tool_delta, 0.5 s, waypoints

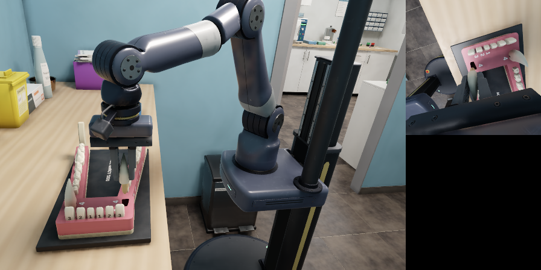R -136 323 485, 0 100 1, -98 0 -19, 18. Base. Camera 453, 3 42 91, 100 -8 0

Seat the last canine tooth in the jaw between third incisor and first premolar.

R505500519500501500482 B500500500
